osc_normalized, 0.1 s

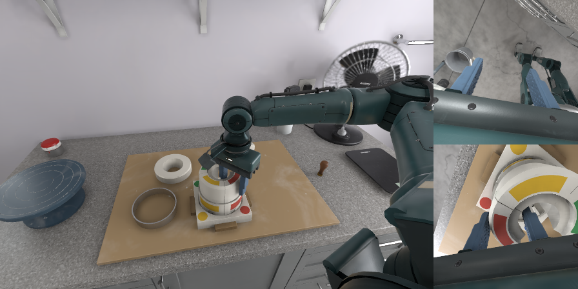R 395 -260 118, -1 -1 -100, 91 41 -1, 47. L 328 370 281, -1 0 -100, 0 -100 0, 69. Base. Camera 105 -44 517, 70 -40 -59, -50 -87 0

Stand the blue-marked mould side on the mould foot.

[0.000, 0.000, 0.081, 0.006, -0.005, -0.014, 0.15, 0.000, 0.000, 0.000, 0.000, 0.000, 0.000, -0.25, 0.000, 0.000, 0.000]
